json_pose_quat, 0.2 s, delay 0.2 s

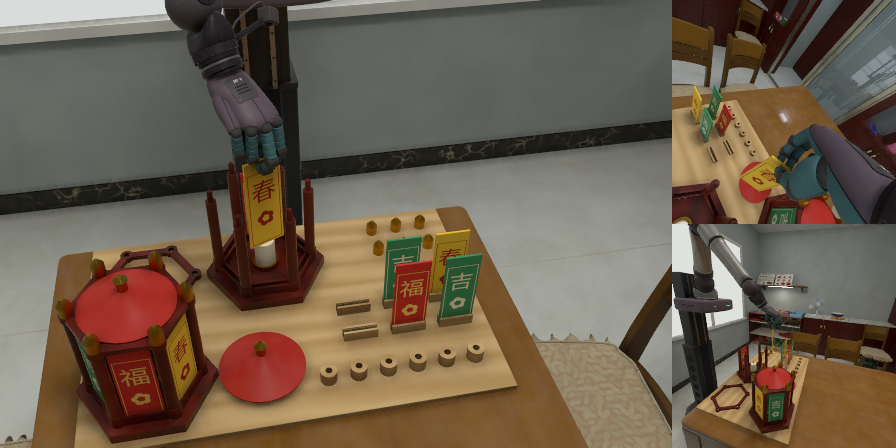R 579 -57 1146, 1 1 -100, 88 47 1, 0, tips 17 43 121, 22 58 123, 4 57 121, -10 40 66, -21 39 60. Base. Camera 1427 -115 1756, -74 15 -65, 19 98 0
{"arm": {"position": [0.579, -0.057, 1.146], "rotation": [0.001, 0.516, 0.856, 0.007], "gripper": 0.000, "thumb": [0.017, 0.043, 0.121], "index": [0.022, 0.058, 0.123], "middle": [0.004, 0.057, 0.121], "ring": [-0.010, 0.040, 0.066], "little": [-0.021, 0.039, 0.060]}, "base": [0.000, 0.000, 0.000]}

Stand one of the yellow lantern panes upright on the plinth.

{"arm": {"position": [0.488, -0.115, 1.191], "rotation": [-0.001, 0.352, 0.936, 0.013], "thumb": [0.018, 0.050, 0.118], "index": [0.022, 0.053, 0.121], "middle": [0.005, 0.054, 0.119], "ring": [-0.010, 0.041, 0.065], "little": [-0.021, 0.039, 0.059]}}
